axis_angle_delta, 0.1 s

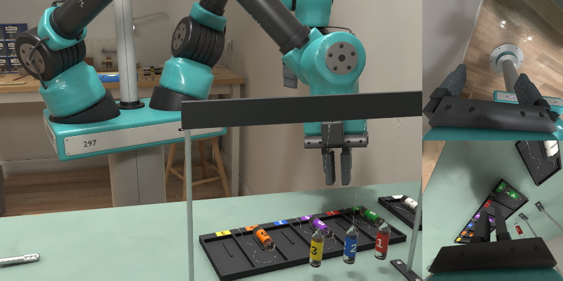R 692 131 75, 23 -4 -97, 78 61 16, 13. L 420 299 182, 0 0 -100, 0 -100 0, 94. Camera 1114 -333 329, -84 45 -31, 47 88 -1

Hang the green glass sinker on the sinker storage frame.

right position: -1.0 1.0 -1.4; rotation: -0.08 0.41 0.91 17.1
left position: 0.0 0.0 0.0
